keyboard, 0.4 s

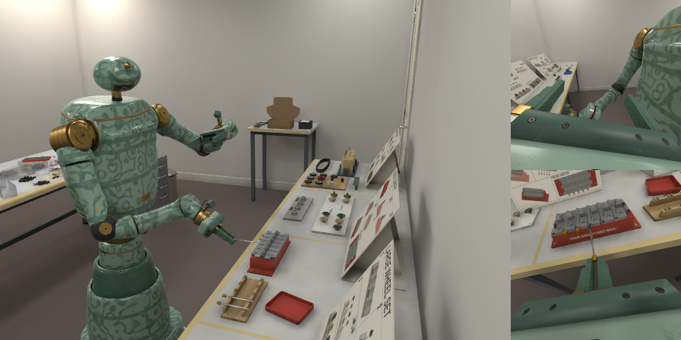R -88 628 1231, 80 52 -28, -33 0 -94, 8. L -210 312 1444, -42 7 -91, -87 25 42, 110. Base. Camera 1469, 0 28 96, 100 1 0

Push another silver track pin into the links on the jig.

R> d8 s4 x8
